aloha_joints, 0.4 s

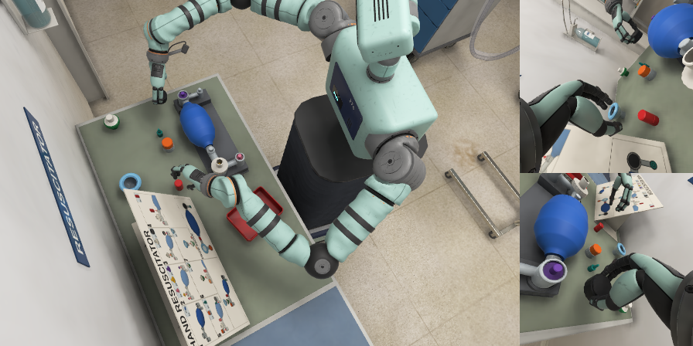R joints 60 64 -48 78 124 -69 -36, 590 -278 101, 14 0 -99, 36 93 5, 39, tips 13 14 104, 20 65 105, 5 65 105. L joints 55 41 -44 102 57 -53 21, 585 44 121, 42 -16 -89, -53 76 -38, 35, tips 13 -16 105, 20 -63 105, 5 -63 105. Torso joints 235. Base. Camera 576 465 1156, -19 -34 -92, -95 30 8
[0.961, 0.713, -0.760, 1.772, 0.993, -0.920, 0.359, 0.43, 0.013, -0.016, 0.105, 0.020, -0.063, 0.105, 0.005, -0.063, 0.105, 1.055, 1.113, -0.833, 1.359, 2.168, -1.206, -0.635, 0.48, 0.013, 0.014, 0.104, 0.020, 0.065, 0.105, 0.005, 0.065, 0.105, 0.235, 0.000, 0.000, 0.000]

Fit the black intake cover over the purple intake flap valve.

[0.934, 0.660, -0.758, 1.756, 0.913, -0.916, 0.399, 0.43, 0.013, -0.016, 0.105, 0.020, -0.063, 0.106, 0.005, -0.063, 0.105, 1.125, 1.097, -0.852, 1.288, 2.448, -1.586, -0.879, 0.30, 0.014, 0.033, 0.100, 0.019, 0.055, 0.103, 0.005, 0.056, 0.103, 0.236, 0.000, 0.000, 0.000]
